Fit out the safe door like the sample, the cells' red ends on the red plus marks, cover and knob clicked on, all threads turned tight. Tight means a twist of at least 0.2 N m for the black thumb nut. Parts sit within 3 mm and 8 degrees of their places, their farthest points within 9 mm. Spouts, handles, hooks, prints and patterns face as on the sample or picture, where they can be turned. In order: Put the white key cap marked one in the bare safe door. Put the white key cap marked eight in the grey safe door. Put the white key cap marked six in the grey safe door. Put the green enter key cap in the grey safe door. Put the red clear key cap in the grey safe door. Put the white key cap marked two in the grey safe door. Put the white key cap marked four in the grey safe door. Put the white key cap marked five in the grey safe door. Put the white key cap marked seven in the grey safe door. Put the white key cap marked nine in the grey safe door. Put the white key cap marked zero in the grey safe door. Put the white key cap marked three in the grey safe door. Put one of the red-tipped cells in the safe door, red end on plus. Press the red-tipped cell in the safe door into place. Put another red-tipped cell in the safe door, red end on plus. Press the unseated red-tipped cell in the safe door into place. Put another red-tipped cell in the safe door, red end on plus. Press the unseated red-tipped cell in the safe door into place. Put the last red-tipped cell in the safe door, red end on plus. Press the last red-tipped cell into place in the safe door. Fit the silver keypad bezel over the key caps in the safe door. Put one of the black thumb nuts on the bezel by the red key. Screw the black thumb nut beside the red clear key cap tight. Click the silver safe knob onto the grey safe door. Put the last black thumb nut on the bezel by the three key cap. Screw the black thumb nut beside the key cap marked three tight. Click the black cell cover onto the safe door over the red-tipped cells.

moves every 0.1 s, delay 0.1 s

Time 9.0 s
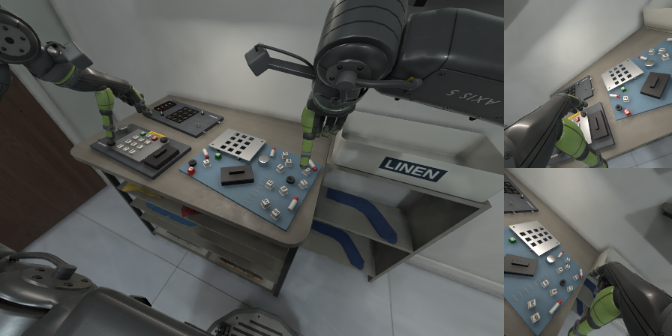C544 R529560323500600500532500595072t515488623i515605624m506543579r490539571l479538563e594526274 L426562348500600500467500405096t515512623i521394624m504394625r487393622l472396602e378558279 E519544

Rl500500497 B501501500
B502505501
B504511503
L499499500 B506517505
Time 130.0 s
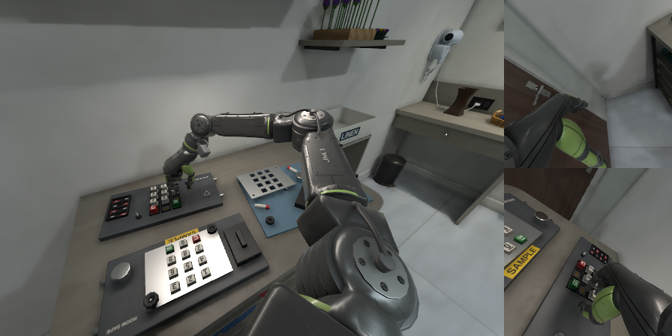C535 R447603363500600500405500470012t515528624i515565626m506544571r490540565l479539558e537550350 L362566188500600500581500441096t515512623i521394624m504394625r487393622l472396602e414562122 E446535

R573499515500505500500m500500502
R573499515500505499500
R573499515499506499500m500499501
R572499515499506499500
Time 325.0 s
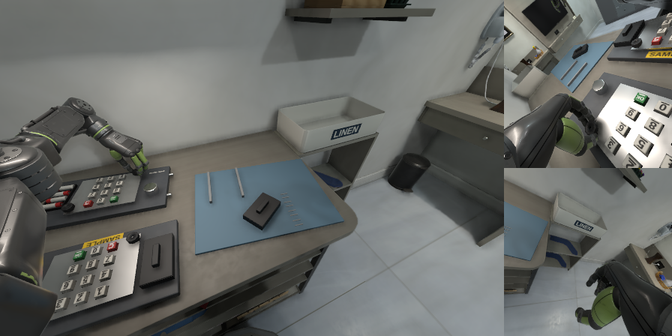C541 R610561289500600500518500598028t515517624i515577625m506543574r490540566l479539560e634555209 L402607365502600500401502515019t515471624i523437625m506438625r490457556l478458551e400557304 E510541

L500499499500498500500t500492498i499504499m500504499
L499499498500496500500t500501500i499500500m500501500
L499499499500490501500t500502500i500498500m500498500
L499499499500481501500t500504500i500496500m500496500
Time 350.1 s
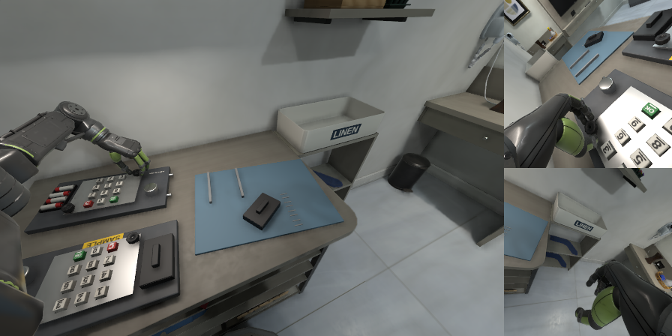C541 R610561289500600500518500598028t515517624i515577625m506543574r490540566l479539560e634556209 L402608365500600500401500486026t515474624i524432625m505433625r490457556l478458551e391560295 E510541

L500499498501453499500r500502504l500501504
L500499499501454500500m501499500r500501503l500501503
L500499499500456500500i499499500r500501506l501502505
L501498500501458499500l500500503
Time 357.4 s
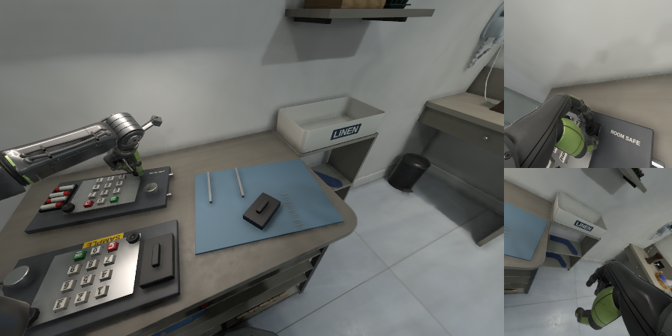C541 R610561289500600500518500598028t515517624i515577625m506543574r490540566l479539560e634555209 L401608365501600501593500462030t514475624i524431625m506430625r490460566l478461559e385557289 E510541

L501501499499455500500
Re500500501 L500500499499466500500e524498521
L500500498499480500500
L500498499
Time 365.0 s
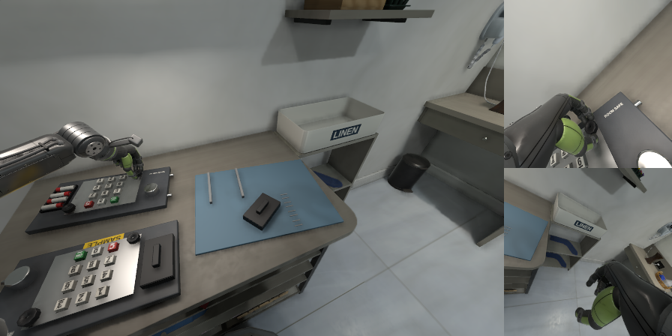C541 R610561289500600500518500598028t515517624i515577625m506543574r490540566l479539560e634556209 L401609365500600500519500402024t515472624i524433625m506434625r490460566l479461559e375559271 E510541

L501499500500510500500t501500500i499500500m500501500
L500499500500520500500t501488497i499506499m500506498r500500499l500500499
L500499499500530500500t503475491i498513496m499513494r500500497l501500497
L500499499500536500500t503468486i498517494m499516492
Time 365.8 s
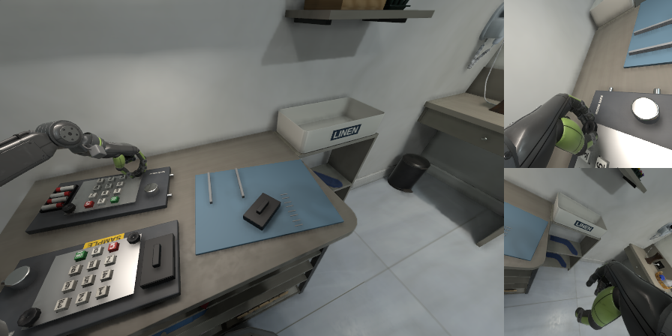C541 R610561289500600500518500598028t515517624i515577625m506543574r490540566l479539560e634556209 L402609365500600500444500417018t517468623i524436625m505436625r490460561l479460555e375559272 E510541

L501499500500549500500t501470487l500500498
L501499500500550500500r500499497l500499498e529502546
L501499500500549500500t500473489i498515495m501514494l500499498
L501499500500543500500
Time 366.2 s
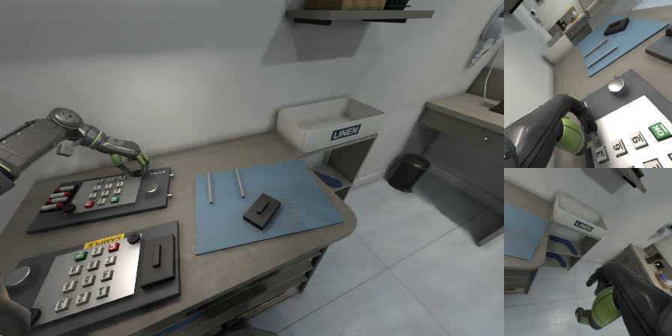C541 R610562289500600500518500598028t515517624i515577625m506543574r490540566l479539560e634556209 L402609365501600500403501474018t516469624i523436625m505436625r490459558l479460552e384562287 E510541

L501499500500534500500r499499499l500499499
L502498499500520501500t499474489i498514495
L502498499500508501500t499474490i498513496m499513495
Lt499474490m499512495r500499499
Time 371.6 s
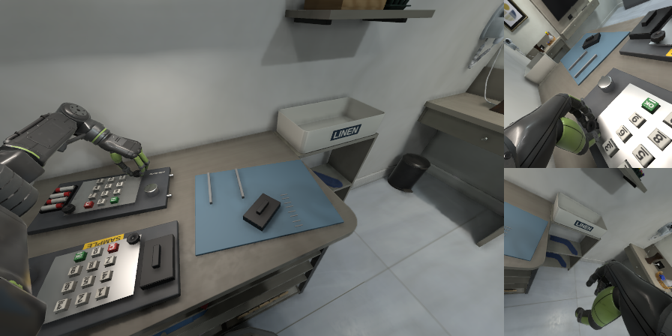C541 R610562289500600500518500598028t515517624i515577625m506543574r490540566l479539560e634556208 L402609366501600502400501497015t524468623i525435625m505440624r490457556l478458551e392561296 E510541

Lt498496499i500502499m500501499
Lt500502500i500498500m500498500
Lt499503500i500496500m500496500
L501500496498501500500t498507500i500493500m500491500r500501501l500501501
L501500497t494508501i500495500m501490501r500501502
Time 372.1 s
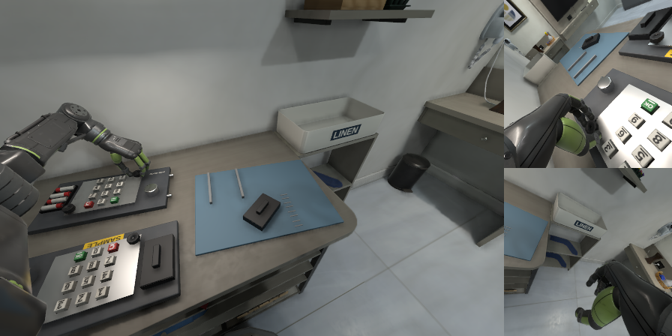C541 R610562289500600500518500598028t515517624i515577625m506543574r490540566l479539560e634556209 L402609366501600501400501498022t524472624i525432625m504437624r490457556l478459551e392561297 E510541

Lt493506501i499498500m502491501r500502506l500501504
Lt494502500m501497501r500501504
L500498499t497500500r500501507l501501506
L500496499m500501500r500501505
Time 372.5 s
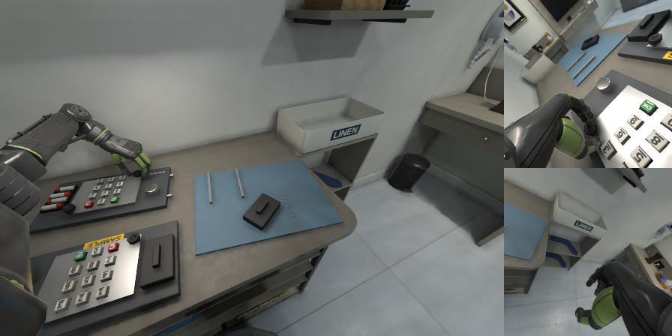C541 R610562289500600500518500598028t515517624i515577625m506543574r490540566l479539560e634556209 L402610365501600500400501498035t517478624i524428625m506428625r490459561l478460555e393562297 E510541

L500492500t499500500r500501503l501501504
L500486500r500500501
Re500501500 L504482498501501500500r500500501e497490497
L510484496501502500500
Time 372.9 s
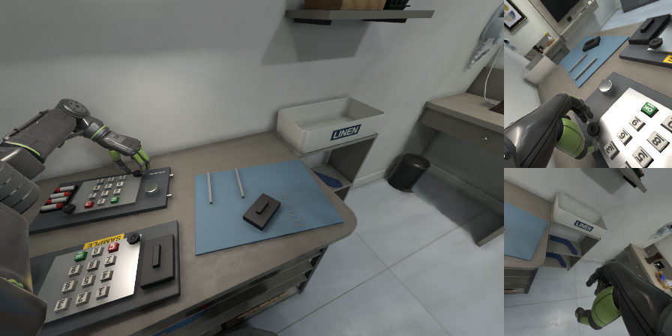C541 R610562289500600500518500598028t515517624i515577625m506543574r490540566l479539560e634556209 L402606365501600500400501498035t516478624i524428625m506428625r490460565l479461559e393560297 E510541

L520489492501503500500
L535494488502506500500
L548498483503508500500
L558499479503510499500
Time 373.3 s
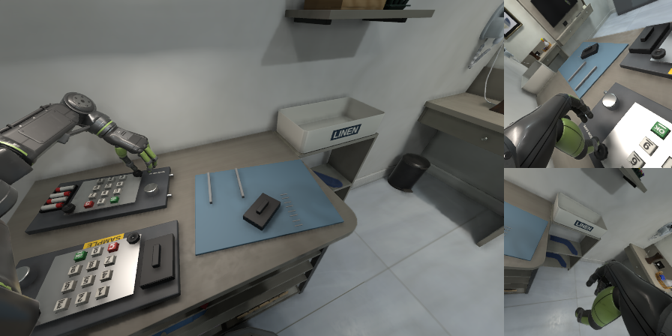C541 R610561289500600500518500598028t515517624i515577625m506543574r490540566l479539560e634556209 L413602361500600502400500505035t515478624i524428625m506428625r490460566l479461560e389558293 E510541

L564499477503511499500e495500494
L566499477503511499500e499498500
L567499477504512498500e504499505
L567500477504512498500e509501511
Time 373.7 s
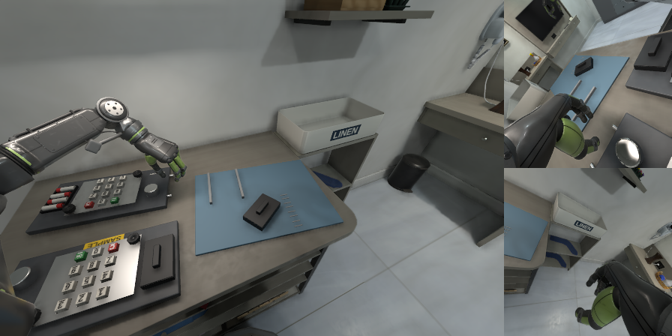C541 R610562289500600500518500598028t515517624i515577625m506543574r490540566l479539560e634556209 L440602352501600507402500521035t515478624i524428625m506428625r490460566l479461560e386558290 E510541

L567499477503512498500e514500516
L566499477503511498500e518500519
L566499477504511498500e522500522
L566499477504512498500e526500525
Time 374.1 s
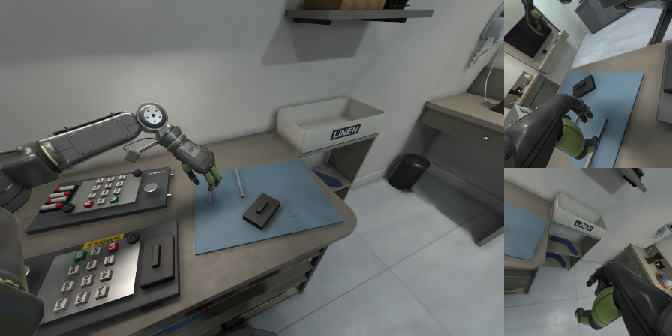C541 R610561289500600500518500598028t515517624i515577625m506543574r490540566l479539560e634556209 L469601342505599512407500538035t515478624i524428625m506428625r490460566l479461560e391558296 E510541

L564499477503512498500e532500526
L562499478503511498500e535500526
L556500480503510498500e534500522
L544500484502508498500e530500517
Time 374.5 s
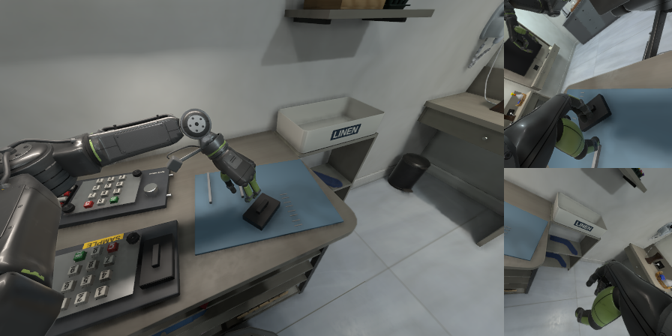C541 R610562289500600500518500598028t515517624i515577625m506543574r490540566l479539560e634556209 L496601333509598516415499553035t515478624i524428625m506428625r490460566l479461560e405558307 E510541

L530502488501505498500
L516505494501503499500
L506507497
L501505499
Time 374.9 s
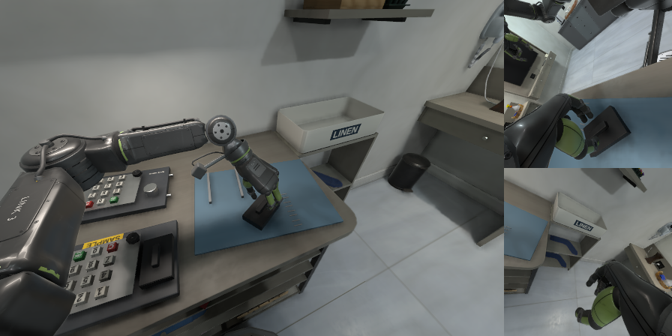C541 R610562289500600500518500598028t515517624i515577625m506543574r490540566l479539560e634556209 L508603329511598517419499559035t515478624i524428625m506428625r490460566l479461560e415559313 E510541

L500503499
hold
hold
hold
hold
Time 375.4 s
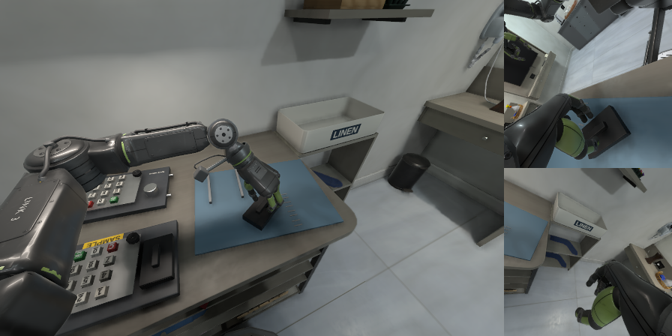C541 R610562289500600500518500598028t515517624i515577625m506543574r490540566l479539560e634556209 L508605329511598517419499559035t515478624i524428625m506428625r490460566l479461560e415560313 E510541

hold
L498499500
L497499500
hold
L498499499
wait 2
L499503500t500496500i500504500m500504500
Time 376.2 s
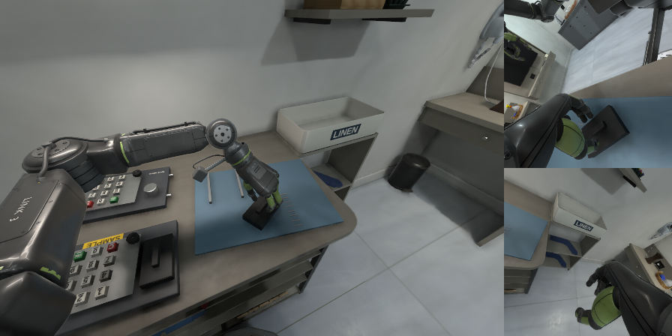C541 R610562289500600500518500598028t515517624i515577625m506543574r490540566l479539560e634556209 L508605329511598517419499559035t515478624i524428625m506428625r490460566l479461560e415560313 E510541

L498507500501500499500
L498510499t500496500i500505500m500504500
L498509499500500500500t500497500i500502500
L499505499t501482495i499509498m500509497r500500498l500499498
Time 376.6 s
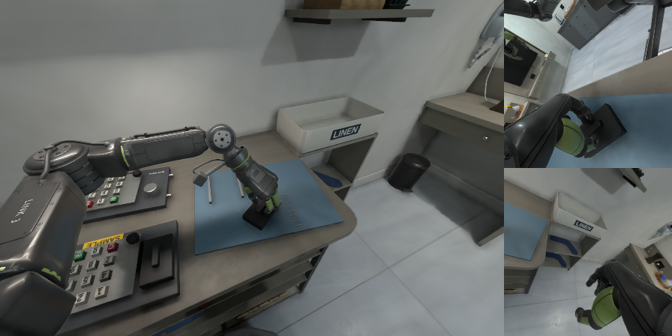C541 R610562289500600500518500598028t515517624i515577625m506543574r490540566l479539560e634556209 L508608329512598517419499559026t516474624i524433625m506433625r490460566l479461560e414561312 E510541

Lt500493498i500504499m500504499r500500499l500500499
Lt501482494i499510497m500509497r500500498l500500498
Lt499509503i501496501m500496502r500500501l500500501
Lt499511503i501495501m500494502
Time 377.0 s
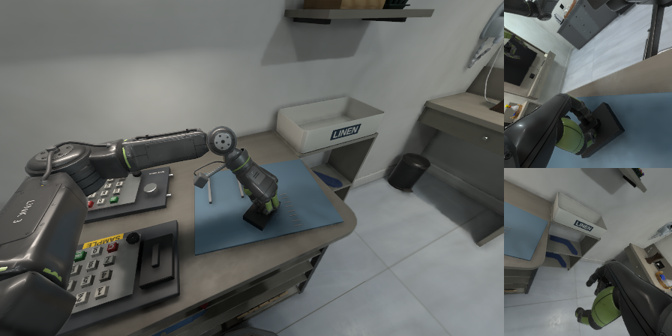C541 R610562289500600500518500598028t515517624i515577625m506543574r490540566l479539560e634556209 L508609329512598517419499559010t516464622i523439624m506439624r490460564l479461558e414562312 E510541

Lt499512503i500494502m500494502
Lt500497501i500502501m500504501
Lt500492500i500504500m500505500
Lt500491499i500506499m500506499
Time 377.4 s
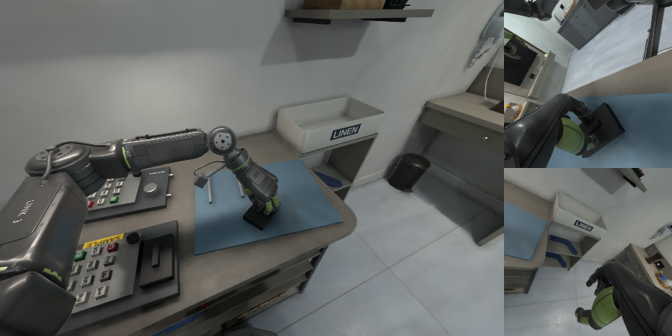C541 R610562289500600500518500598028t515517624i515577625m506543574r490540566l479539560e634556209 L508609329512598517419500559021t515471625i524435626m506436626r490460566l478461559e414562312 E510541

Lt500492499i500506499m500506499
L499500500i500505500
Lt500497499i499500500m500501499
Lt501492497i499502499m500503498r500500499l501500499
Lt501486495i499505498m500505497r500500497l501500497
Lt501486495i499506498m500506497
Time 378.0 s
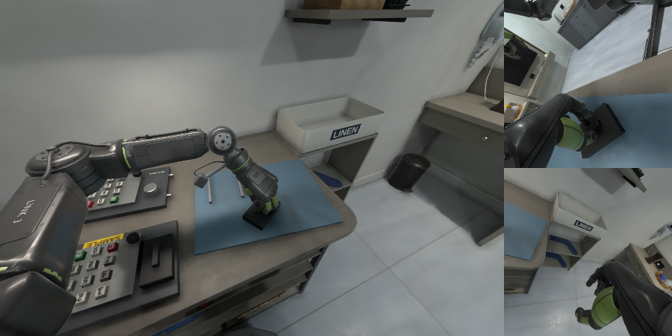C541 R610561289500600500518500598028t515517624i515577625m506543574r490540566l479539560e634556209 L508609329512598517419499559011t515465625i524439625m506440625r490460566l479461559e414562312 E510541

L499496500t501486495i499507497m499507497r500500497l501500497
L499492499i499507498r500500497
L497482500l500500498
L493474501500499500500r500500497l500500498e494486498
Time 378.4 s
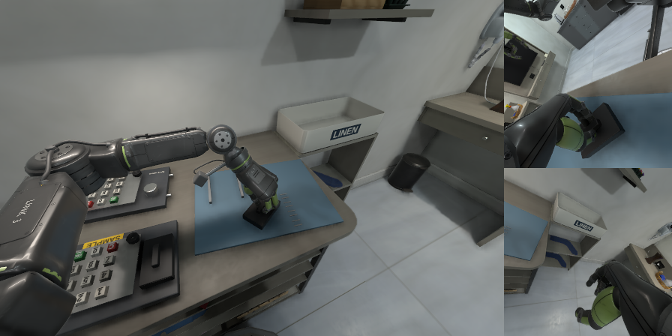C541 R610562289500600500518500598028t515517624i515577625m506543574r490540566l479539560e634556209 L508608329512598517419499559009t515464624i524440625m506440625r490460562l479461555e414561312 E510541

L481470502500497500500e484484492
L468470504500495500500r500499497l500499498e474487486
L452477506500493500500e462493477
L439485508500491499500e457497470
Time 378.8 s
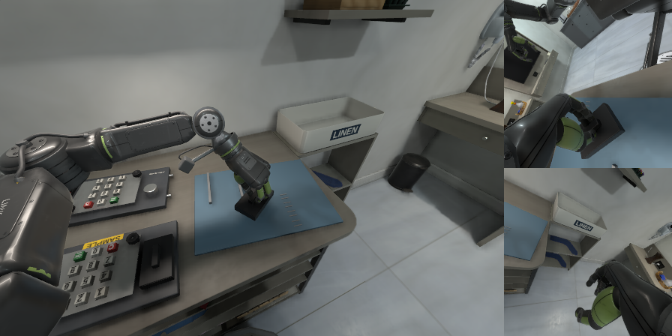C541 R610562289500600500518500598028t515517624i515577625m506543574r490540566l479539560e633556209 L500597330511598518417499555009t515464624i524440625m506440625r490460559l479460553e408556309 E510541

L430494509500489500500t501487496r499499499l500499499e453501462
L427497509500489500500e457502459
L427499509499489500500e462504458
L427500508499488500500r500499499l500499499e467504457
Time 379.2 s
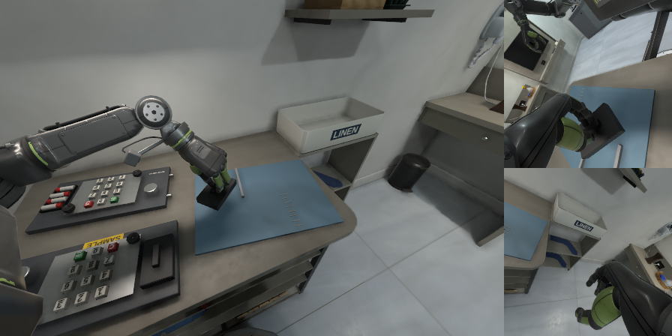C541 R610562289500600500518500598028t515517624i515577625m506543574r490540566l479539560e634556209 L472593334509598520409500542009t515464624i524440625m506440625r490459557l478459552e389556294 E510541

L427500507500488501500e473501458
L427499506500489501500
L427499506500489500500
L428500505499488500500
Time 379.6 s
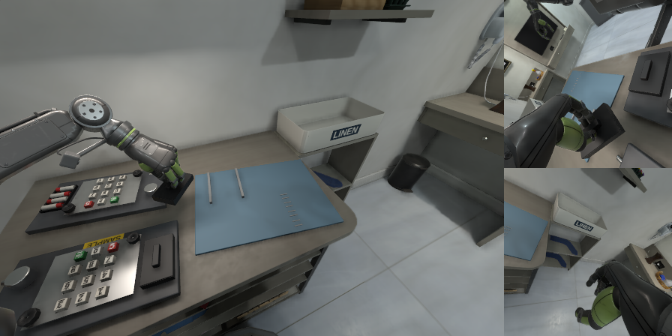C541 R610562289500600500518500598028t515517624i515577625m506543574r490540566l479539560e634556209 L441592337506598520403500526009t515464624i524440625m506440625r490458556l478458551e377557276 E510541

L428500505500488501500
L428500504500489501500
L428500504500489501500
L428499503500488501500
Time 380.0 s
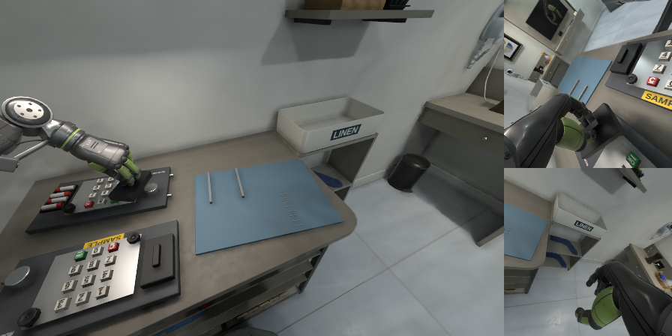C541 R610561289500600500518500598028t515517624i515577625m506543574r490540566l479539560e634556209 L409593339503598521400501509009t515464624i524440625m506440625r490458556l478458551e372558264 E510541

L428500502500488501500
L429499502500489501500
L431500501499489501500
L435500501499489501500
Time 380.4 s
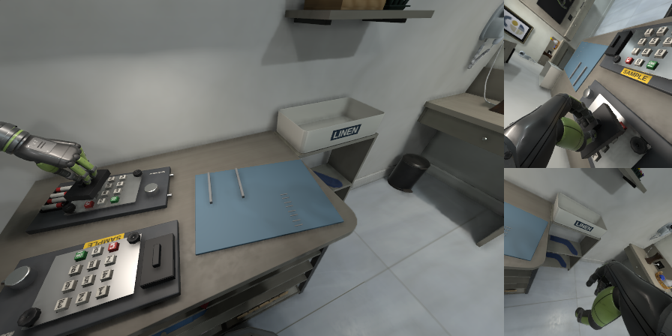C541 R610561289500600500518500598028t515517624i515577625m506543574r490540566l479539560e634556209 L378593340500598521400501492009t515464624i524440625m506440625r490458556l478458551e372558262 E510541

L446505501500491501500
L460510501500494501500
L476515501500496502500
Re500500500 L490518501e503500507
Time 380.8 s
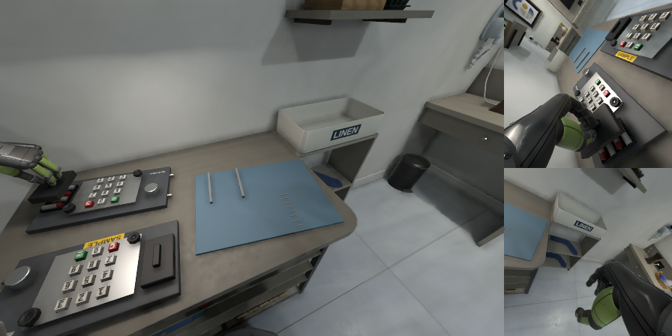C541 R610561289500600500518500598028t515517624i515577625m506543574r490540566l479539560e634556209 L354595340498598520402502479009t515464624i524440625m506440625r490458556l478458551e375557272 E510541

L497515501
L500508501
hold
hold
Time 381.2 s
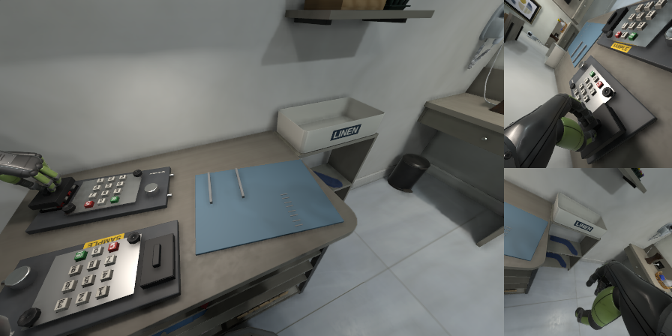C541 R610561289500600500518500598028t515517624i515577625m506543574r490540566l479539560e634556209 L351602340496598521403501477009t515464624i524440625m506440625r490458556l478458551e376558273 E510541

hold
L501499500
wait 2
L501499500499500499500
L501500500
L501502501
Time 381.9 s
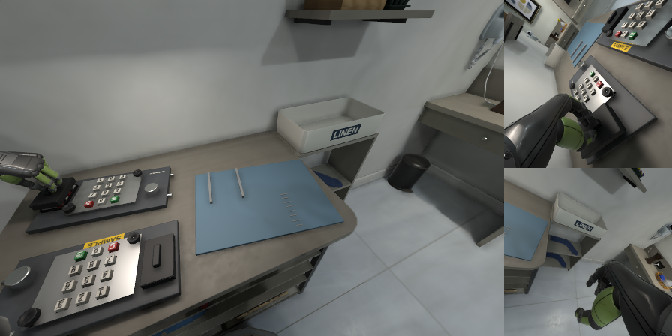C541 R610561289500600500518500598028t515517624i515577625m506543574r490540566l479539560e634556209 L351602340497598520403501477009t515464624i524440625m506440625r490458556l478458551e376558274 E510541

L500506500
L501510500
L501510500
L500507499
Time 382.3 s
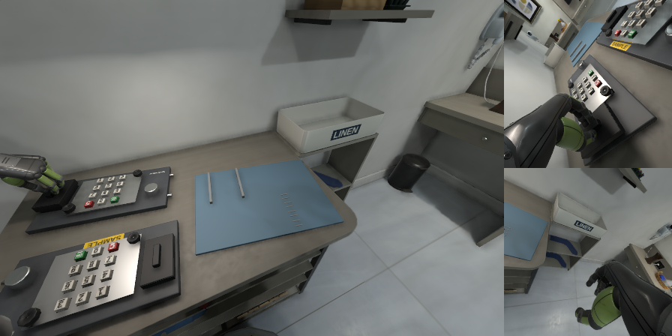C541 R610561289500600500518500598028t515517624i515577625m506543574r490540566l479539560e634556209 L351605341497598520403502477009t515465624i524441625m506441625r490458556l478458551e376559274 E510541

Li499506498m500505498r500499500
L499507500
hold
L499506500
L499504501
L499503501
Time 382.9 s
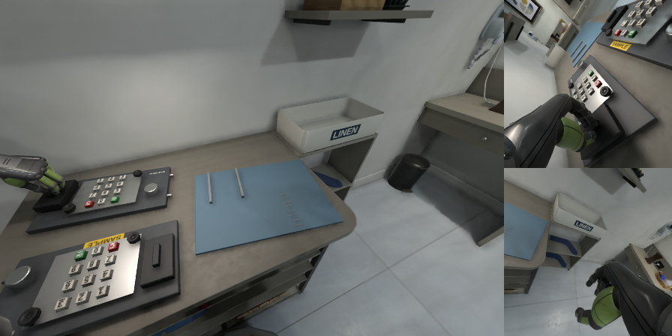C541 R610562289500600500518500598028t515517624i515577625m506543574r490540566l479539560e634556209 L351605341498598521403502477009t514466624i523441625m506441625r490457556l478458551e376559275 E510541

L499502502
L498502502
L497503501
L498503499
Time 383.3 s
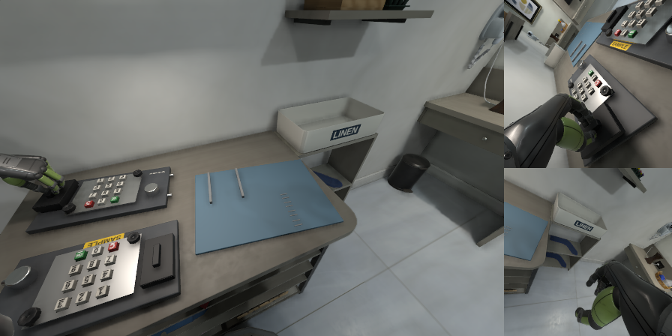C541 R610561289500600500518500598028t515517624i515577625m506543574r490540566l479539560e634556209 L351605341498598520403502477009t515465624i523441625m506441625r490457556l478458551e377559276 E510541

L499503498
L500503497
L502503497
L503503499
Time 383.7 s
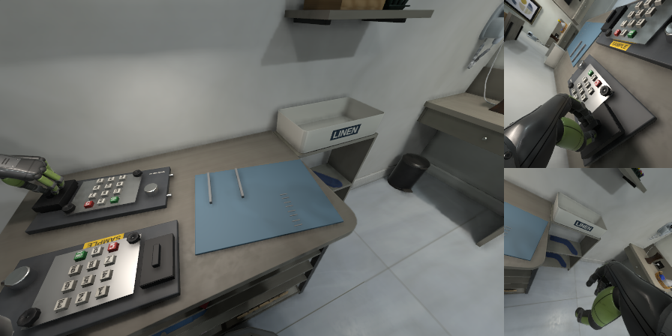C541 R610561289500600500518500598028t515517624i515577625m506543574r490540566l479539560e634556209 L351605340497598520403502477009t514465624i523441625m506440625r490457556l478458551e376559274 E510541

L503500502
L502498503
L501498503
L500498503
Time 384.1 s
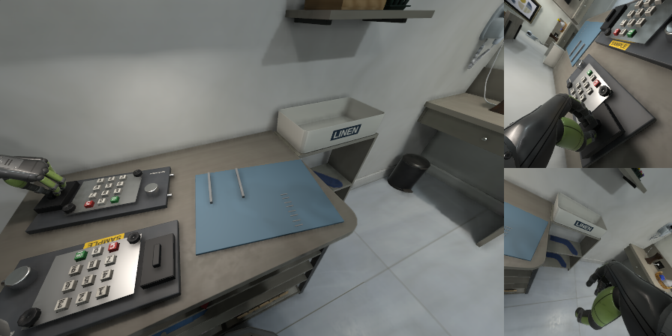C541 R610561289500600500518500598028t515517624i515577625m506543574r490540566l479539560e634556209 L352606340497598520403502477009t515465624i523440625m506440625r490457556l478458551e376559273 E510541

L498498502
hold
L500499499
L501499498
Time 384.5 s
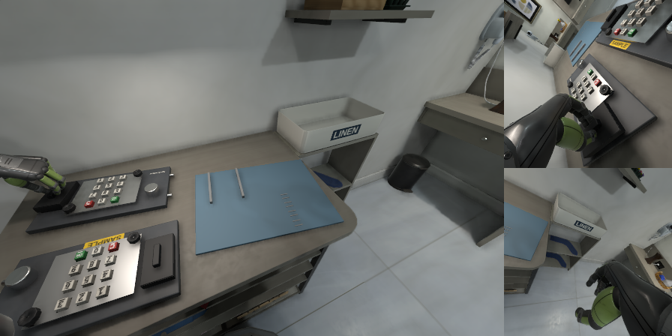C541 R610561289500600500518500598028t515517624i515577625m506543574r490540566l479539560e634556209 L351605341497598520403502477009t515464624i523440625m506440625r490457556l478458551e377559276 E510541

hold
hold
hold
hold
hold
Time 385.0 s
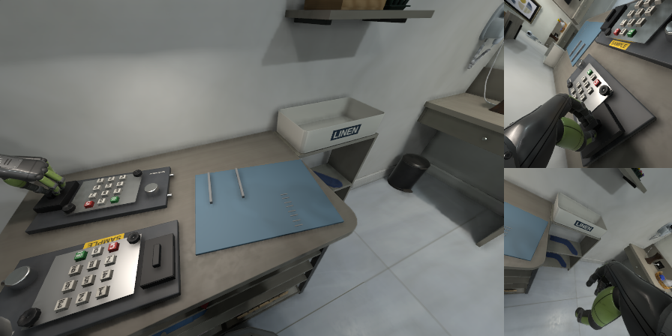C541 R610561289500600500518500598028t515517624i515577625m506543574r490540566l479539560e634556209 L351606341497598520403502477009t515464624i523440625m506440625r490457556l478458551e376559274 E510541

L502499500
hold
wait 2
L501499501
L500500501
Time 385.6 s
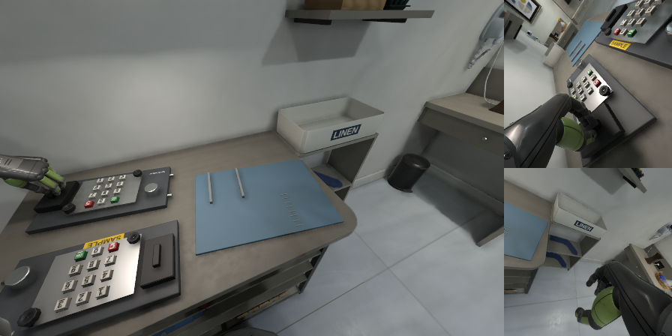C541 R610561289500600500518500598028t515517624i515577625m506543574r490540566l479539560e634556209 L352606341497598520403502477009t515464624i523440625m506440625r490457556l478458551e376559274 E510541

L500501501
L500502500
hold
hold
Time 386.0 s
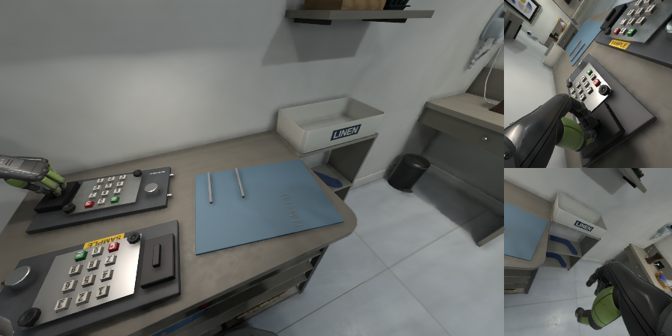C541 R610561289500600500518500598028t515517624i515577625m506543574r490540566l479539560e634556209 L352606341497598520403502477009t515464624i523440625m506440625r490457556l478458551e376560275 E510541

hold
L500503500t501478492i498511496m500510496l500501501
L500507500t503468485i498516493m499515493
L500509500t503468484i498517493
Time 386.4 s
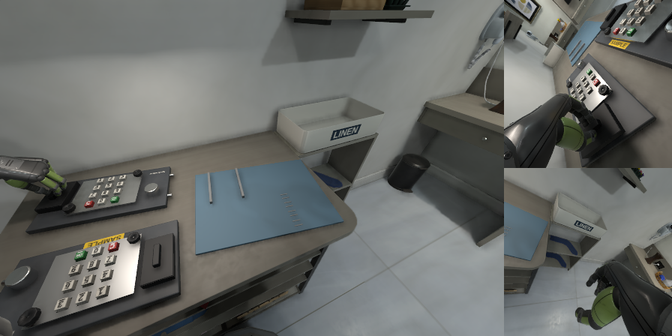C541 R610561289500600500518500598028t515517624i515577625m506543574r490540566l479539560e634556209 L352607341497598520403502477009t515464624i523440625m506440625r490457556l478458551e376560275 E510541

L499512500t504467484m499515493l501500500
L499514500
L499515500t505466483i497514494m501515492
L498515501
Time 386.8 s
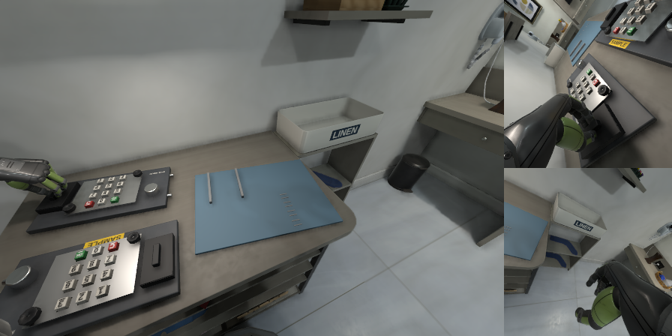C541 R610562289500600500518500598028t515517624i515577625m506543574r490540566l479539560e633556210 L351607341498598521403503476008t514465624i524442624m504442625r490457556l478459551e375560275 E510541

L498515501
hold
hold
L498511501
